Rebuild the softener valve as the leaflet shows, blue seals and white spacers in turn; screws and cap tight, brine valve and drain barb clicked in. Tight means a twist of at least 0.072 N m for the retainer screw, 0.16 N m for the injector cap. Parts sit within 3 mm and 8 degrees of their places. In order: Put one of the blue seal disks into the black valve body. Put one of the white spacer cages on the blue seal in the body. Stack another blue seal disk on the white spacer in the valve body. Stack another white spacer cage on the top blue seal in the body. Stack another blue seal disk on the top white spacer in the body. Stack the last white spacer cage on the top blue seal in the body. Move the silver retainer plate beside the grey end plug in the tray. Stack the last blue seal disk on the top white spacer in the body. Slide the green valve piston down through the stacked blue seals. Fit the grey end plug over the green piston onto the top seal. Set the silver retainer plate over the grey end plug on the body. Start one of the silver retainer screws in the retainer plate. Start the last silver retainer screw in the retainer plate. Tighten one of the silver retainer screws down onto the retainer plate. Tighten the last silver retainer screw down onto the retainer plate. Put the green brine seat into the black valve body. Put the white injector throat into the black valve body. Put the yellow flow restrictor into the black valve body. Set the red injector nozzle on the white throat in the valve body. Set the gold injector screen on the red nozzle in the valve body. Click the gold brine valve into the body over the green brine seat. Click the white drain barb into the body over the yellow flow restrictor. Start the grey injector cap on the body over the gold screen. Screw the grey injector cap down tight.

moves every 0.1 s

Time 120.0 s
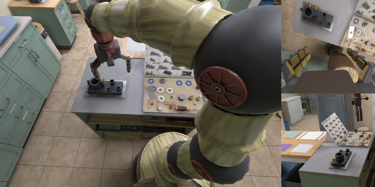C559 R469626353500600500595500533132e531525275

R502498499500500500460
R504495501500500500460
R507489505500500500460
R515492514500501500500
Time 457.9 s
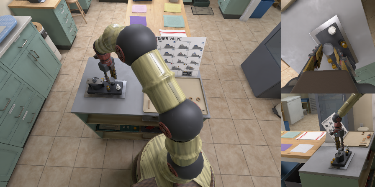C559 R449687394500600500448500414042e499559322

hold
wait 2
R501499500500500500510
R501499500500500500507
hold
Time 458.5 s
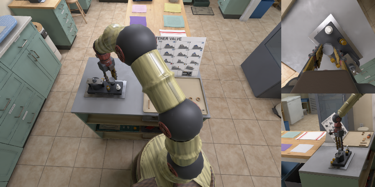C559 R449687394500600500434500425042e499559322

hold
hold
hold
R502497498500490500500
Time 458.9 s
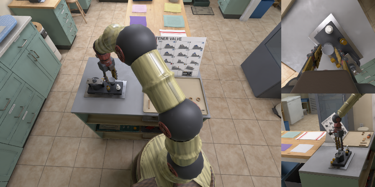C559 R449687394500600500434500425049e499559322

R502497499500473500500
R501497499500456501500
R501498500500445501500
R501498499500441500500
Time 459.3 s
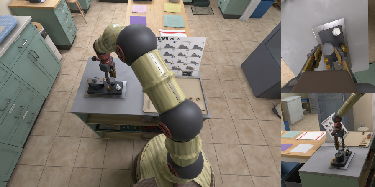C559 R449687394500600500471500404049e500559322

R501498499500439500500
R501498499500438500500
R502498499500438500500
R502498499500439500500
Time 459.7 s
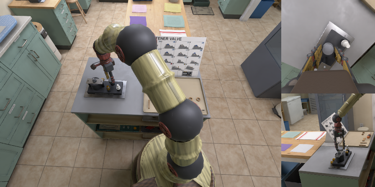C559 R449687394500600500562500421049e500559322

R501498499499439500500
R501498500499438500500
R501498500500438501500
R502498499500438501500
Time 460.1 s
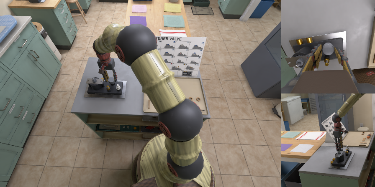C559 R449686394500600500600500495049e500559322

R502498498500439500500
R501498499500439500500
R501499500500438500500
R501499500500438500500
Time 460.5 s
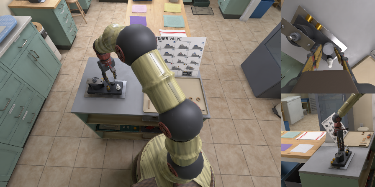C559 R449686394500600500569500573049e499559322

R502498499500438500500
R502498499500439501500
R502498499500439501500
R501498499500439500500
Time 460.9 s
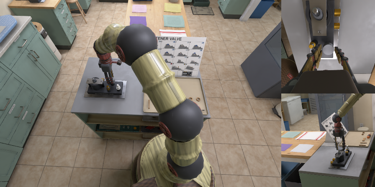C559 R450687394500600500501500600049e500559322

R501498499500438500500
R501498499500438500500
R502498499500438500500
R501498499500439500500
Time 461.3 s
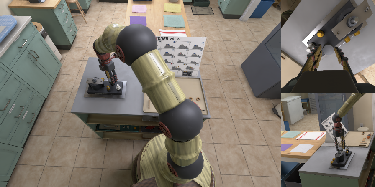C559 R450686393500600500418500557049e500559322

R501498500500439501500
R501498500500442501500
R502498500500447500500
R502498499500461500500
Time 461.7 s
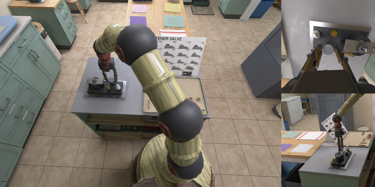C559 R449686394500600500402500481049e500559322

R501498499500480500500
hold
hold
hold
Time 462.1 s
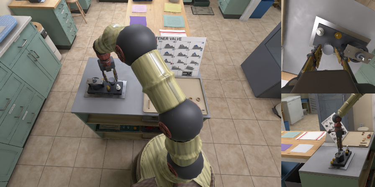C559 R449686394500600500407500464049e500559322

R502499499500500500488
hold
R501498499
hold
hold
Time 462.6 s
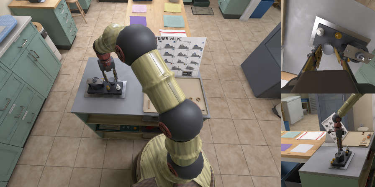C559 R449686394500600500407501464045e499559322

hold
hold
hold
R502499499500510501500
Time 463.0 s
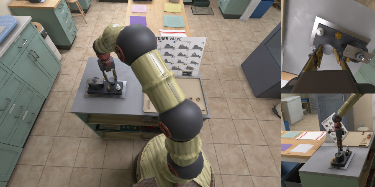C559 R449686394500600500407500464042e499559322

R502499499500527500500
R502499499500544500500
R502499499500555500500
R502499499500560500500
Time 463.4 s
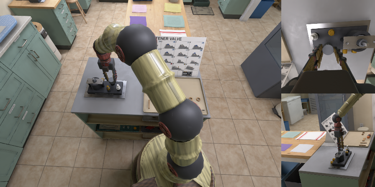C559 R449686394500600500400500506042e500559322

R502500499500561500500
R502500499500561500500
R502500499500561500500
R502500499500562500500
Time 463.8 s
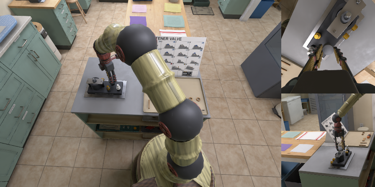C559 R449686394500600500438500579042e500559322

R502500499500562500500
R501500499500562499500
R501500499500562499500
R501500499500562500500
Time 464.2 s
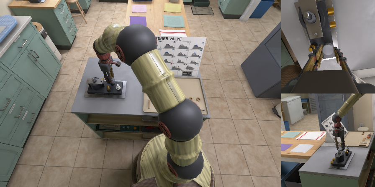C559 R449687394500600500530500595042e499559322

R501500499500561500500
R501500499500561500500
R501500499500562500500
R501500499501562499500
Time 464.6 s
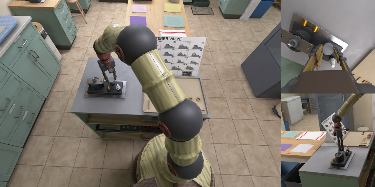C559 R449687394500600500592500540042e499559322

R501500499500562499500
R501500499500561499500
R501500499500561500500
R501500499500562499500
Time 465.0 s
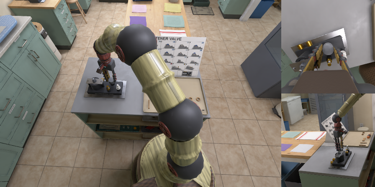C559 R449687394500600500594500467042e499559322

R501500499500562499500
R501500499500562499500
R501500499500561500500
R501500499500562500500
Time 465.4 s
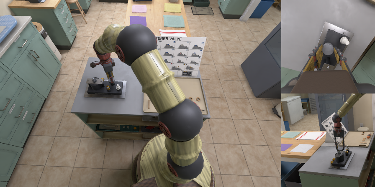C559 R449687394500600500526500404042e499559322

R501500499500562500500
R501500499500558500500
R501500499500552500500
R502500500500539500500
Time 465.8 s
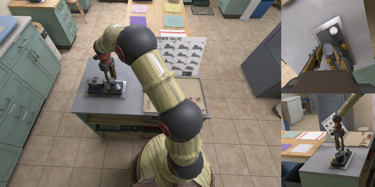C559 R449687394500600500456500410042e499559322

R502500500500520500500
hold
hold
R502498499500500500500
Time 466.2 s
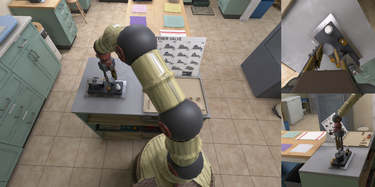C559 R449687394500600500434500425042e500559323

hold
hold
hold
R502498499500500500500
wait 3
R502498499500499500510
R502498499500499500507
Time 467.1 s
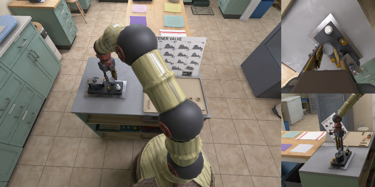C559 R450687393500600500433500425042e500559322

hold
R502498499500500500500
hold
hold
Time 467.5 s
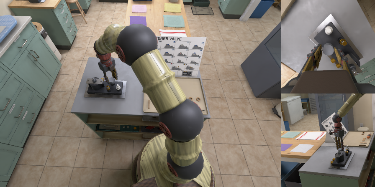C559 R450687393500600500433500425049e500559322

hold
R500498500500484500500
R501499500500462500500
R501499500500445500500
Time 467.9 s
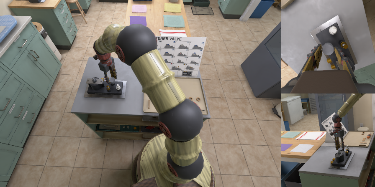C559 R449687394500600500452500412049e500559322

R502499499500440500500
R501498499500440500500
R501498499500440500500
R501498499500440500500
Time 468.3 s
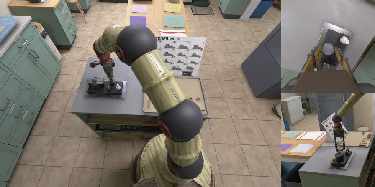C559 R449687394500600500533500406049e499559322

R501498499500439500500
R502498499499439500500
R502498499499440500500
R502498500500440501500
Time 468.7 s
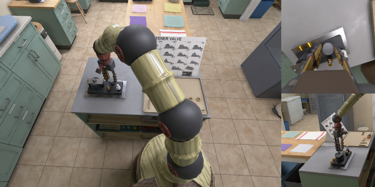C559 R449687394500600500592500462049e499559322

R501499499500440501500
R501498499500454500500
R501498499500477500500
hold
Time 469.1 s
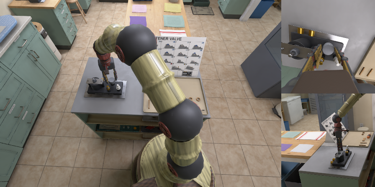C559 R449687394500600500597500523049e499559322

hold
hold
R501498499500500500489
hold
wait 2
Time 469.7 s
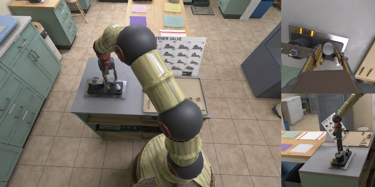C559 R449687394500600500597500523049e499559322

hold
hold
hold
hold
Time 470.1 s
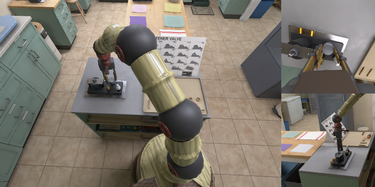C559 R449687394500600500597500523042e499559322

R501498500500505500500
R501499500500524500500
R501499500500544500500
R501499500500556500500
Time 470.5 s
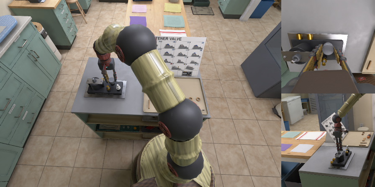C559 R449687394500600500600500493042e499559323

R501499500501558500500
R501499500501558500500
R501499500500558500500
R501499500500558500500
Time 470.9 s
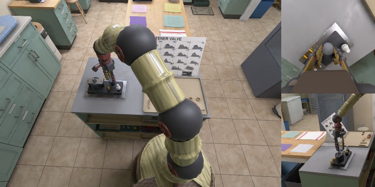C559 R449687394500600500572500430042e499559323

R502499500500557500500
R502499500500557500500
R502499500500553500500
R503499499500535499500
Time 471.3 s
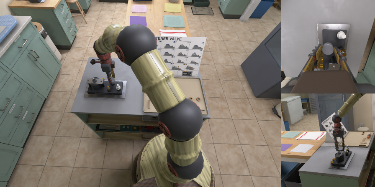C559 R449687394500600500494500400043e500559323

hold
hold
R502498499501502500510
R502498499501502501509
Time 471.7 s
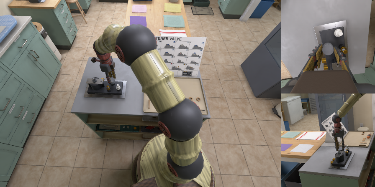C559 R449687394500600500482500402042e499559323

hold
R502498499500501500500
R501498500
hold
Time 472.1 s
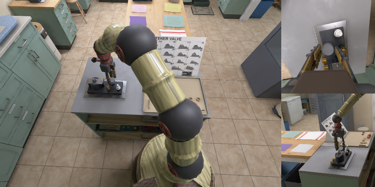C559 R449687394500600500481500402051e499559322

hold
hold
hold
hold
R501488499
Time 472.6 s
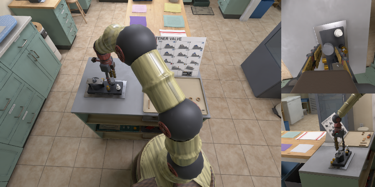C559 R449687394500600500480500402051e499559322

R502477498500498500500
R504461495500488500500
R508454490500475500500
R512452484500463501500
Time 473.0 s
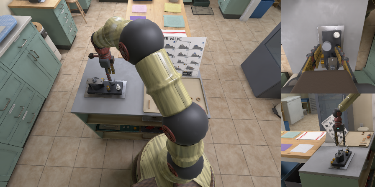C559 R451675392500600500497500400051e503553317

R516458477500455500500
R519465472500452500500
R521470469499454500500
R521479469499462500500
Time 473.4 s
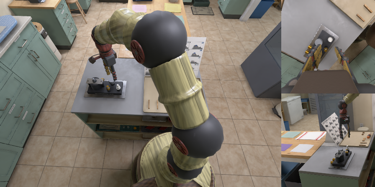C559 R458659380499600501562501422051e511542305

R520488473499473499500
R514499480499485499500
R509505488
R504506495
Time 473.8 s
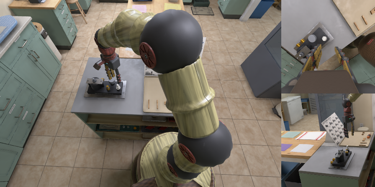C559 R463660374500600500576500435051e515539299

hold
hold
hold
hold
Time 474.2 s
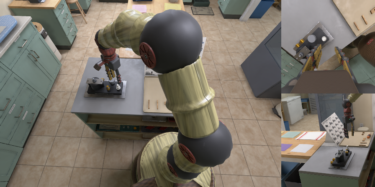C559 R463660373500600500576500435051e515539299

hold
hold
hold
hold
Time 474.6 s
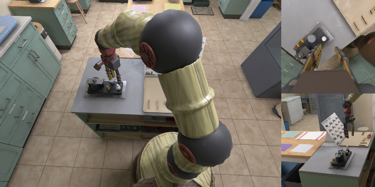C559 R463660373500600500576500434051e515539299

hold
hold
hold
hold
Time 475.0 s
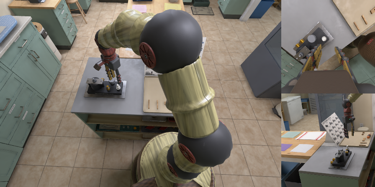C559 R463660373500600500576500434051e515539299

done
